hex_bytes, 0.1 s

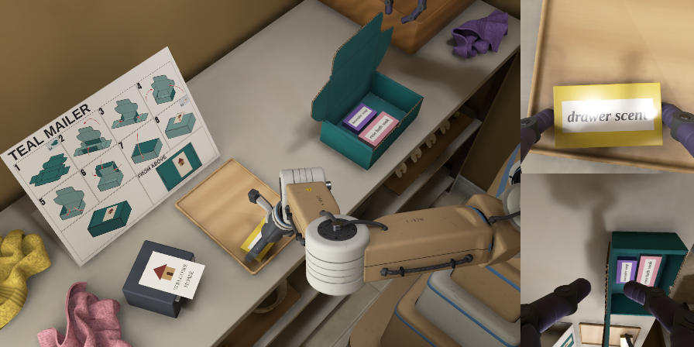R 340 924 1138, -25 94 -23, 74 4 -67, 29, tips 0 -23 146, 0 22 146. L 16 1129 629, -28 94 19, 57 0 82, 93, tips 0 55 146, 0 -54 146. Base. Camera 1150, 1 81 58, 100 -1 0

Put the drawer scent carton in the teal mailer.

800800800800800800C4180080080080080080080080080080080080069D8007B37F780085C7F0800800800
